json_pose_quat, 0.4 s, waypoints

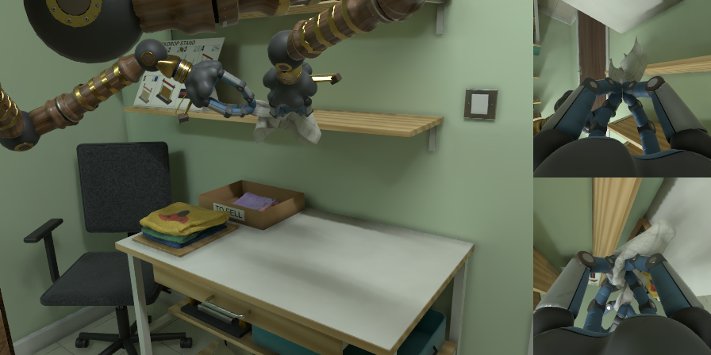R 790 -27 464, 73 47 -50, -68 40 -61, 12, tips 0 -18 176, 13 -1 174, 1 14 173, -12 -2 173. L 724 63 465, 61 -62 -50, 25 75 -61, 4, tips 0 13 176, 11 0 175, 2 -10 175, -10 3 175. Base. Camera -221 -721 617, 76 59 -28, 61 -79 -4
{"right": {"position": [0.790, -0.027, 0.464], "rotation": [0.496, -0.547, 0.673, -0.054], "gripper": 0.012, "thumb": [0.000, -0.018, 0.176], "index": [0.013, -0.001, 0.174], "middle": [0.001, 0.014, 0.173], "ring": [-0.012, -0.002, 0.173]}, "left": {"position": [0.724, 0.063, 0.465], "rotation": [0.352, 0.001, 0.866, -0.355], "gripper": 0.004, "thumb": [0.000, 0.013, 0.176], "index": [0.011, 0.000, 0.175], "middle": [0.002, -0.010, 0.175], "ring": [-0.010, 0.003, 0.175]}, "base": [0.000, 0.000, 0.000]}

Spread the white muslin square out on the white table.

{"right": {"position": [0.790, -0.030, 0.464], "gripper": 0.010, "thumb": [0.000, -0.020, 0.176], "index": [0.017, 0.000, 0.175], "middle": [0.000, 0.017, 0.175], "ring": [-0.017, 0.000, 0.175]}, "left": {"position": [0.723, 0.064, 0.465], "gripper": 0.000, "thumb": [0.000, -0.004, 0.165], "index": [-0.014, 0.000, 0.157], "middle": [0.000, 0.016, 0.157], "ring": [0.015, 0.000, 0.157]}}
